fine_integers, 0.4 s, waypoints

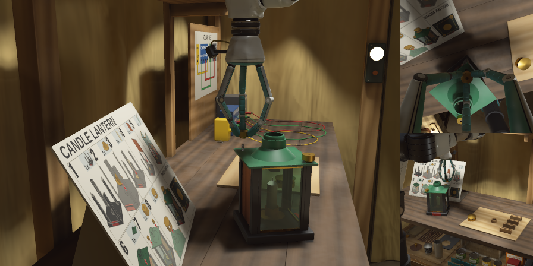R 606 51 209, 0 0 -100, -75 -66 0, 19, tips 0 -15 198, 14 9 199, -13 8 199. Camera 513 933 402, 21 -95 -22, -98 -21 0
60642,5058,20948,-28589,12988,-2,1891,0,-1532,19797,1424,889,19883,-1333,784,19875

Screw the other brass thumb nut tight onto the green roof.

60644,5063,20348,-28560,12966,-35,408,0,-434,19414,-352,-42,19183,466,184,19175
